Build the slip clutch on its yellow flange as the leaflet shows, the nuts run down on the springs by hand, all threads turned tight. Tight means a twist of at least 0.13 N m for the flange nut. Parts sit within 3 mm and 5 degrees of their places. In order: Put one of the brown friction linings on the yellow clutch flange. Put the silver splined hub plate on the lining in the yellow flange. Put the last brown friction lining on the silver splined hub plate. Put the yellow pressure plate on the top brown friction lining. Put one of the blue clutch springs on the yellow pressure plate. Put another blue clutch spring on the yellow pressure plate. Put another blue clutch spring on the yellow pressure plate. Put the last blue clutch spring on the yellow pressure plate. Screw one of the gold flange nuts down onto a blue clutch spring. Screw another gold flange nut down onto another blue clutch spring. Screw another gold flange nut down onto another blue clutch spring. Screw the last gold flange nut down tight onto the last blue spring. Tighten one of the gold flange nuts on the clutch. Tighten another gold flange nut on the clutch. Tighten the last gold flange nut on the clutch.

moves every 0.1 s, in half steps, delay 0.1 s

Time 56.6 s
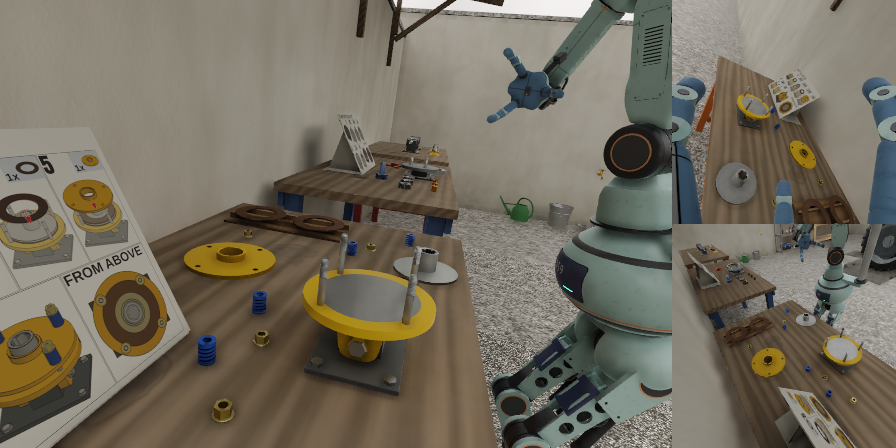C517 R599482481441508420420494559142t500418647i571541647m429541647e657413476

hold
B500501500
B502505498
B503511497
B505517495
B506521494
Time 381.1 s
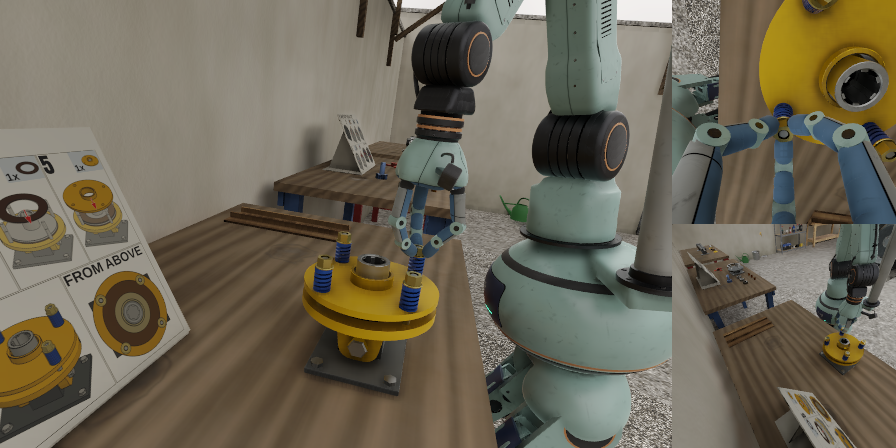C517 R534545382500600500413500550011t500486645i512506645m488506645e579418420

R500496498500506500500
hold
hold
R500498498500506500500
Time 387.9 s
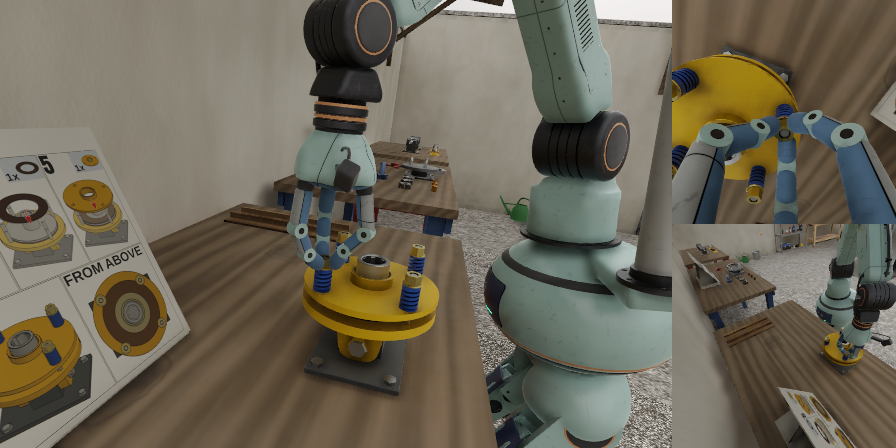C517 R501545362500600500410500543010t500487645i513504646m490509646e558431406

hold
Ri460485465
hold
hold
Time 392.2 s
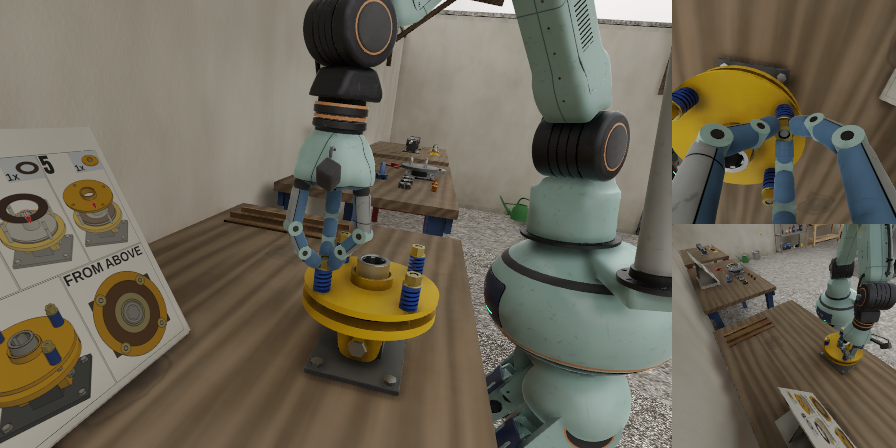C517 R501545362500600500421499562010t500487646i511507646m489507646e558431406

Rt502530479i459486465
R500496500500504500500t502529479
Rt501530479
Rt501530479
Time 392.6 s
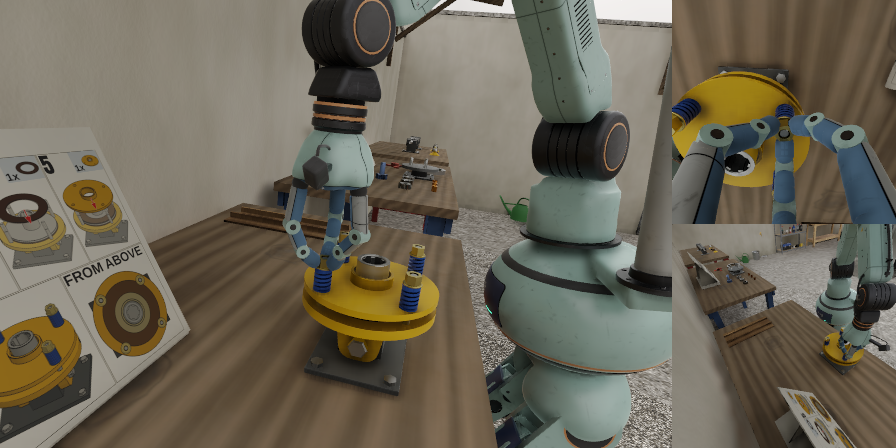C517 R501545362500600500424500565010t500487646i511507646m489507646e558431406

Rt501530479
Rt501530479
Rt501530479
R500494500t501529479
Rt501529479
Rt501530479
Rt501530479
Rt501530479i460486465
Rt501530479
Rt501530479
R500494500500504500500t501530479
R500494500500506500500t501530479
Rt501530479
R500494500498506500500t501530479
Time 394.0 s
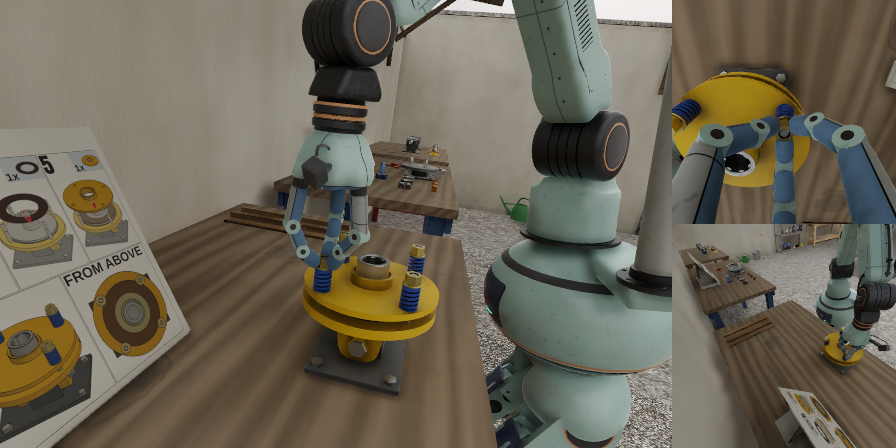C517 R501545362500600501425500566010t500487646i511507646m489507646e558431406

Rt501530479
R500494500500504500500t501530479
R500494500500504500500t501530479
R500494500500506500500t501530479
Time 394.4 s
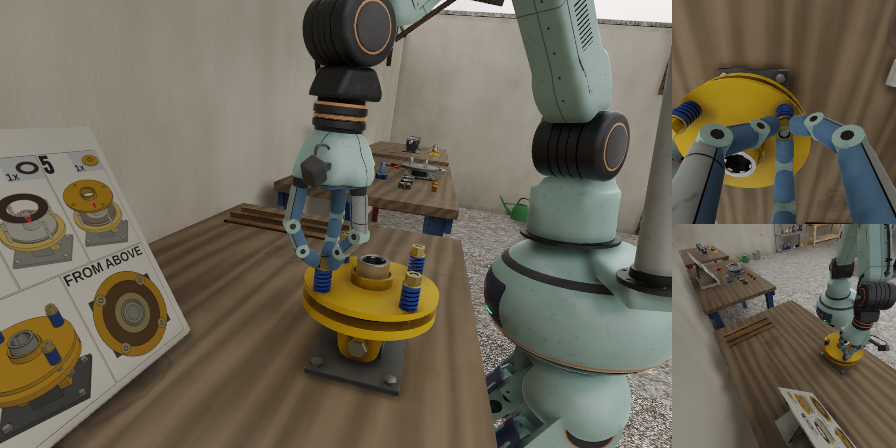C517 R501545362500600500426500567010t500487646i511507646m489507646e558431406

Rt501530479m532469462
Rt501529479
R500494500500506500500t501529479
Rt501530479
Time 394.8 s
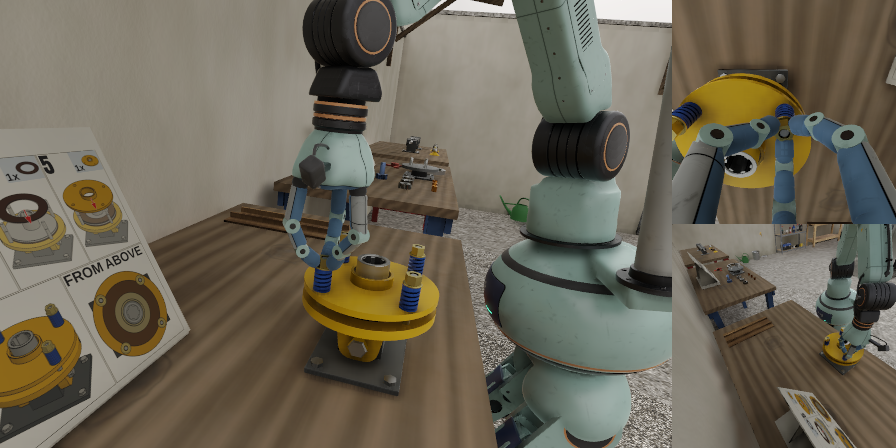C517 R501545362500600500427500569010t500487646i511507646m489507646e558431406

Rt501530479
R500494500500504500500t501530479
R500494500500506500500t501530479
Rt501530479
R500494500500506500500t502530479
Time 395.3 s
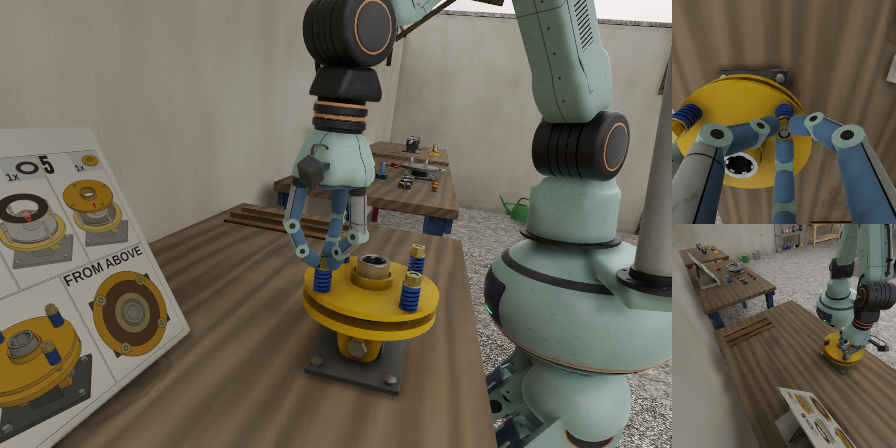C517 R501545362500600500429500570010t500487646i512507646m489507646e558431406

Rt502530479
Rt502530479
R500494500500506500500t502530479
Rt502530479
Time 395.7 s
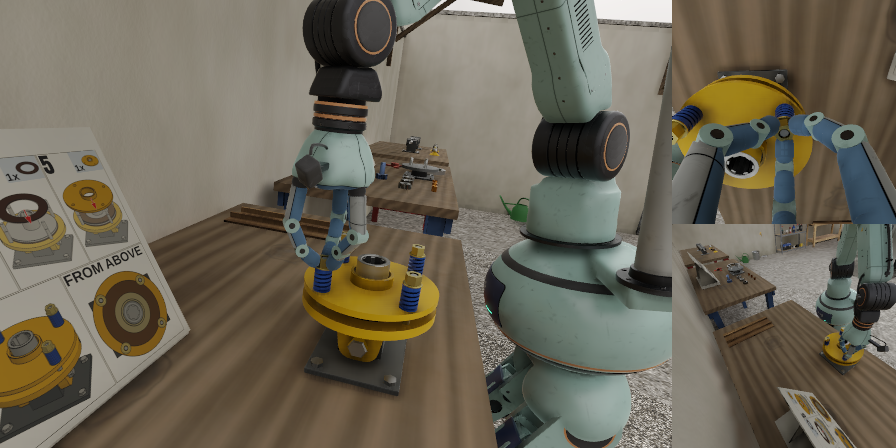C517 R501545362500600500430500572010t500487646i512507646m489507646e558431406

Rt502530479
R500494500500504500500t502530479
Rt502530479
Rt502530479
Rt502530479
Rt502530479
Rt502530479
R500494500500504500500t502530479
Rt502530479
R500494500500506500500t502530479
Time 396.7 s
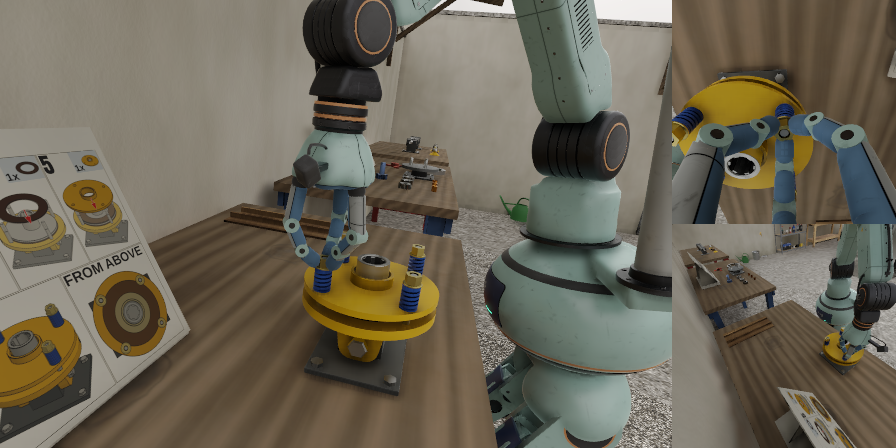C517 R501545362500600501431499573010t500487646i512507646m489507646e558431406

Rt502530479
Rt502530479
Rt502530479
R500494500500504500500t502530479
Rt502530479
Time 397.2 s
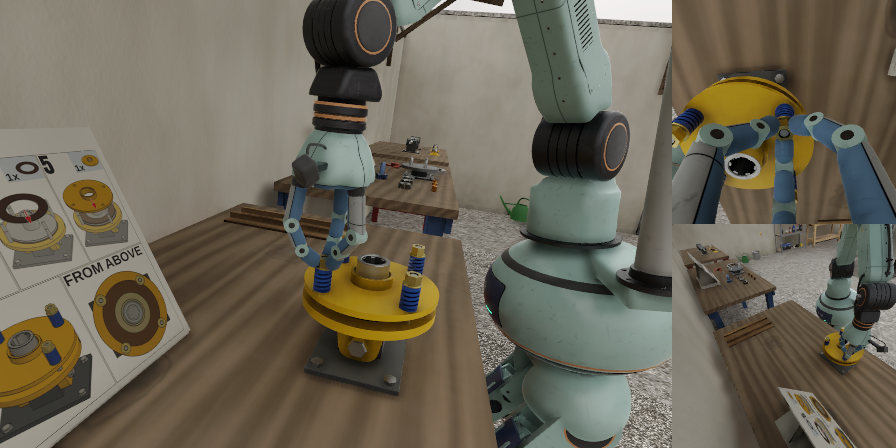C517 R501545362500600501432499574010t500487646i512507646m489507646e558431406

R500494500500504500500t502530479
R500494500498506500500t502530479
Rt502530479
R500494500500504500500t502530479
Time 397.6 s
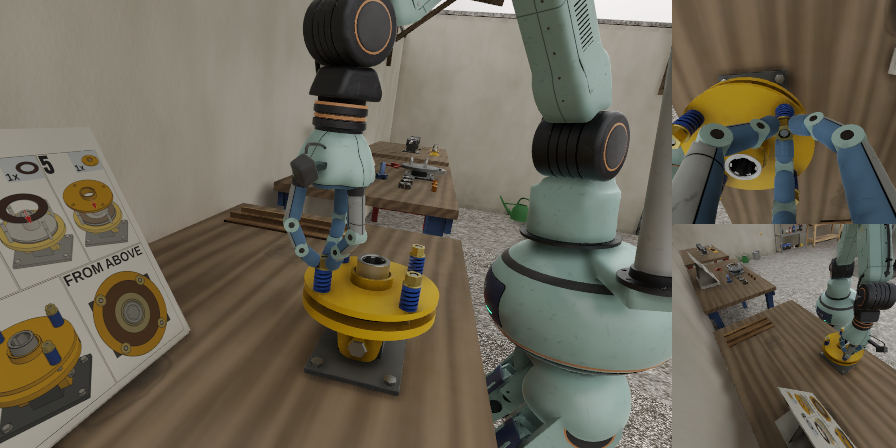C517 R501545362500600500433500575010t500487646i512507646m489507646e558431406

Rt502530479
R500494500500504500500t502530479
R500494500500506500500t502530479
Rt502530479
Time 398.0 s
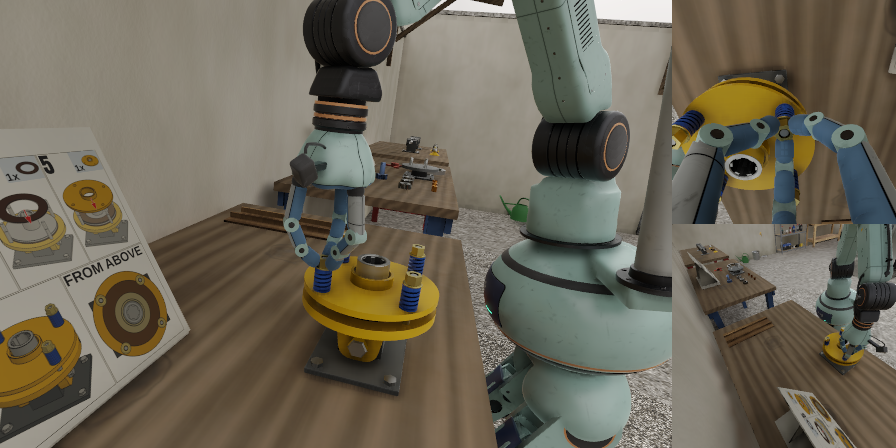C517 R501545362500600500434500575010t500487646i512506646m489507646e558431406

Rt502530479
R500494500500504500500t502530479
Rt502530479
R500494500500504500500t502530479
R500494500500506500500t502530479
Rt502530479
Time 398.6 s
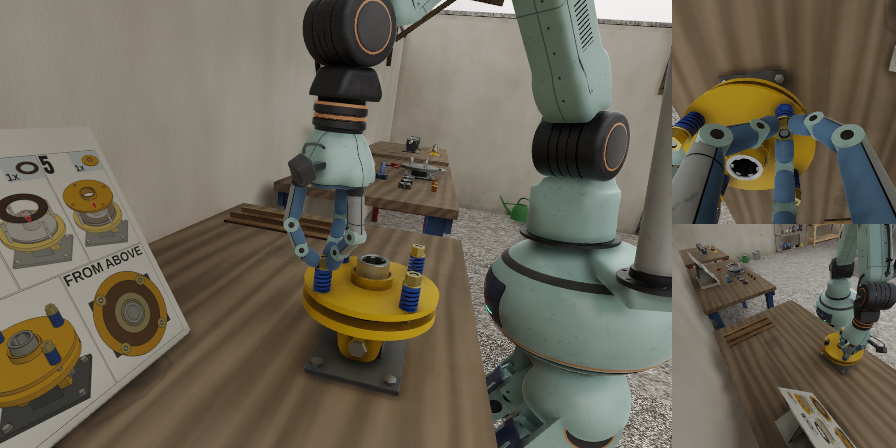C517 R501545362500600500436500577010t500487646i512506646m489507646e558431406

Rt502530479
Rt502530479
Rt502530479
Rt502530479
Rt502530479
Rt502530479
Rt501516491i477491485m520481483
Rt500501500i499500500m501500500
R500494500500504500500t500498500i501501500m498501500
Rt500496500i503503500m496501500
Rt500490499i508506499m490504499
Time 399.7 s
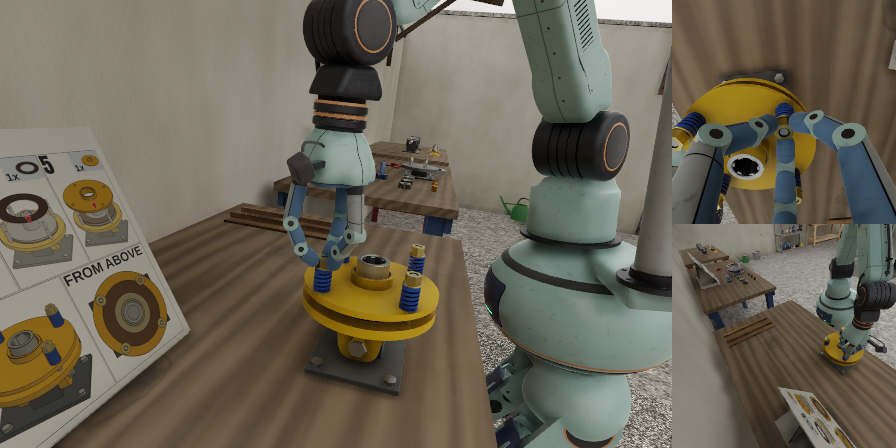C517 R501544362500600500437500578016t500484647i514507647m487509647e558431406

Rt500475499i520513499m478511499
Rt500480500i517511500m481510500
Rt500488500m488507500
Rm496502500
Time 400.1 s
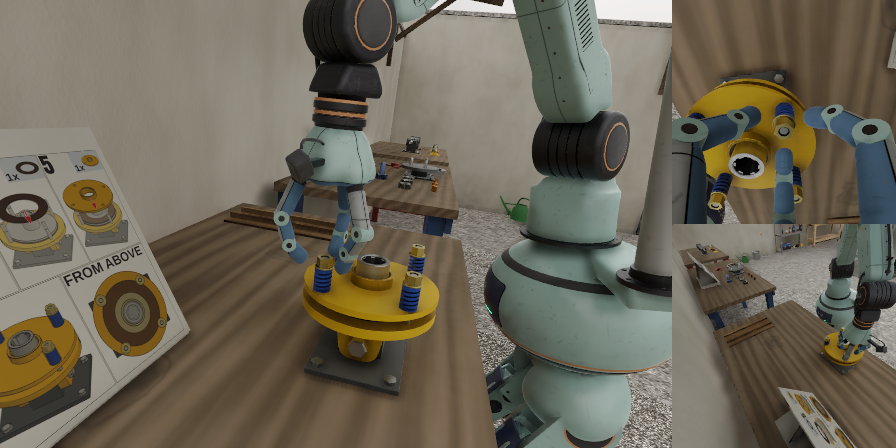C517 R501544362500600500437500578057t500463646i530518646m469518646e558431406

hold
R500490500
R500470500
R511444502495492507500
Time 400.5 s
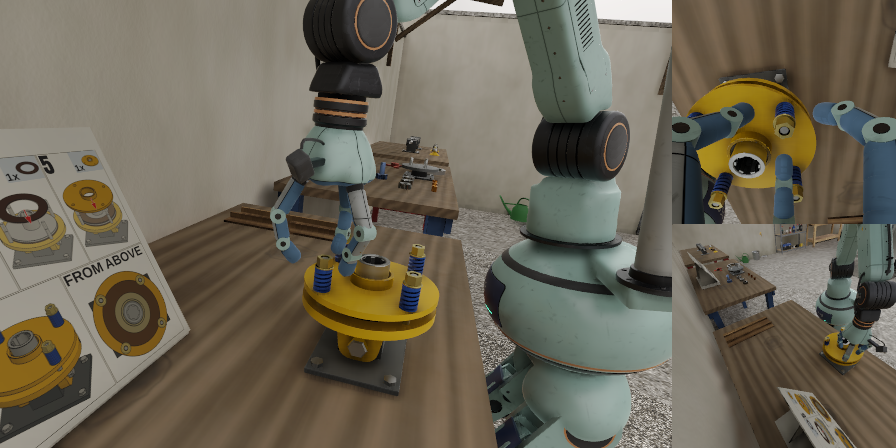C517 R501542362500600500437500578060t500462646i533519646m467519646e559430407

R528420509489478516500
R542414521488464525500
R544426530491454528500
R539438533490456534500
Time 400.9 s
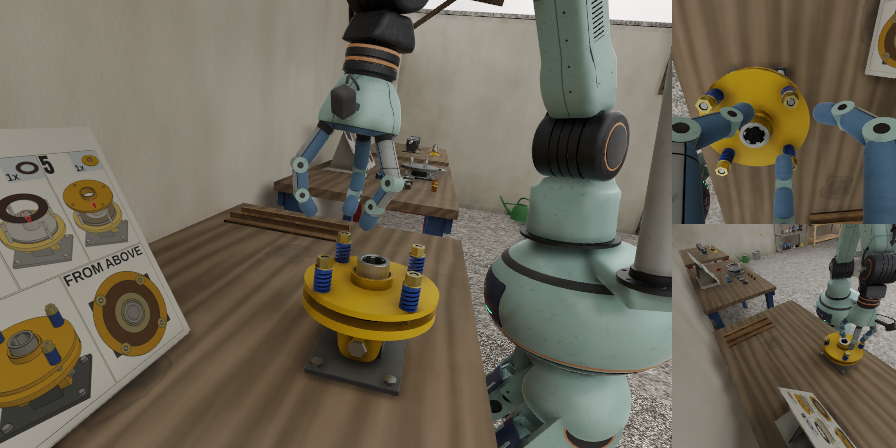C517 R507526365486599492423495564060t500462646i533519646m467519646e578418419

R531448527485468539500
R526462518485480537500
R518476511491488528500
R509490504495492515500
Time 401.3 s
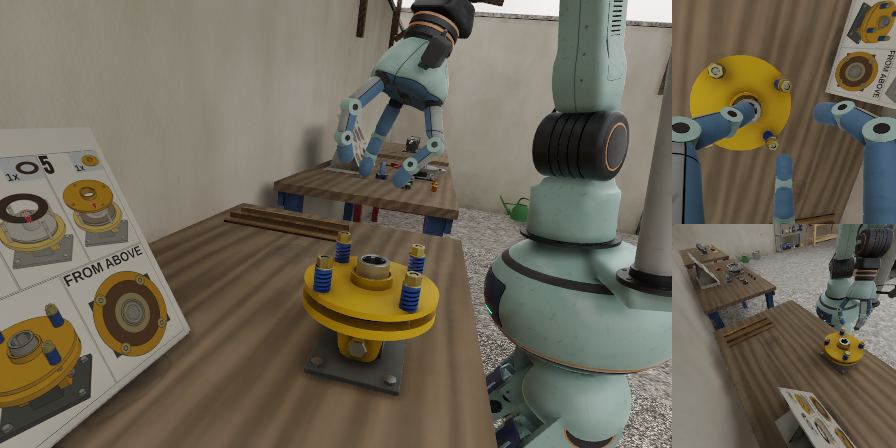C517 R514515370463590477415477547060t500462646i533519646m467519646e596413432

R502498500
hold
hold
hold
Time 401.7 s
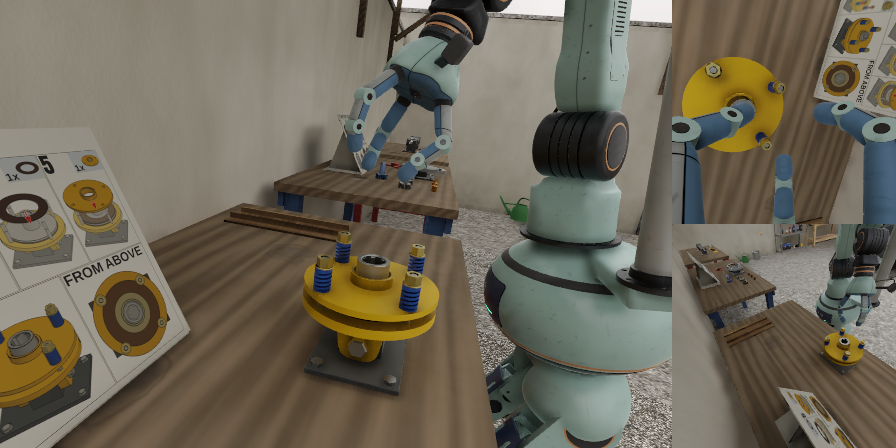C517 R514514370460588474415474545060t500462646i533519646m467519646e597412433

hold
hold
R498502502
R498504502
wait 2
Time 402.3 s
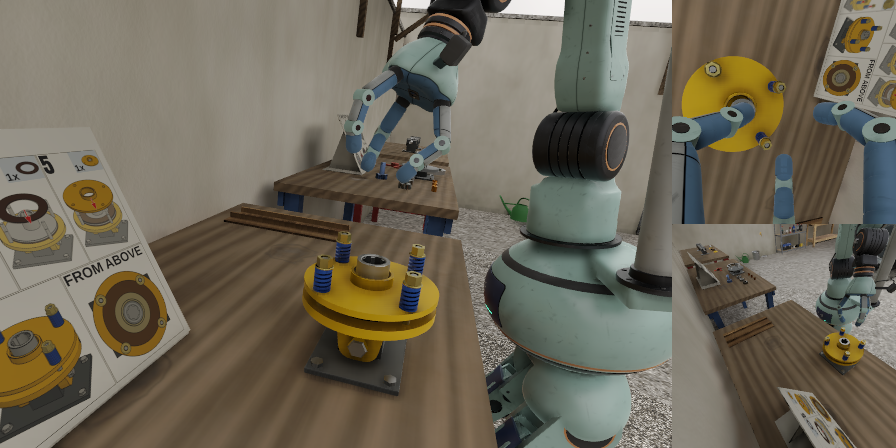C517 R514515370460588474415474545060t500462646i533519646m467519646e597413433

hold
hold
hold
hold
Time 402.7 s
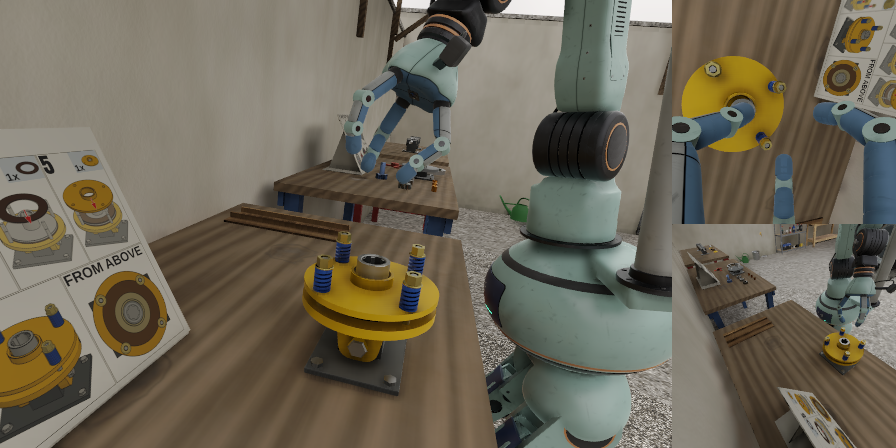C517 R514515370460588474415474545060t500462646i533519646m467519646e597413433

hold
hold
hold
hold
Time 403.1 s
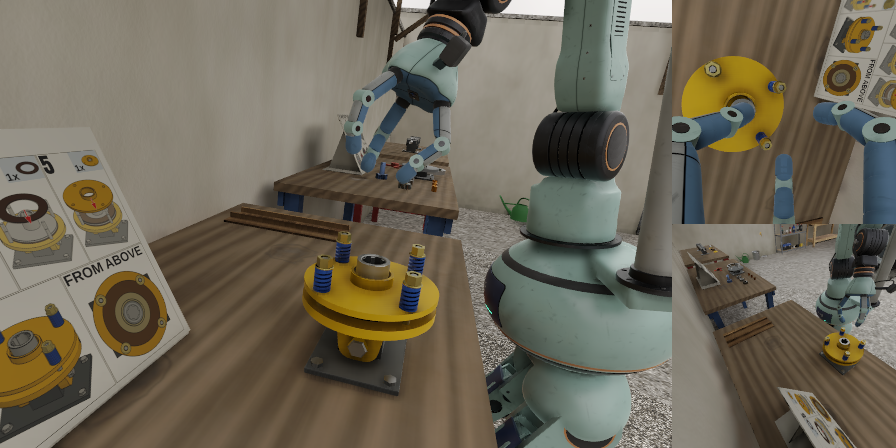C517 R514515370460588474415474545060t500462646i533519646m467519646e597413433

done
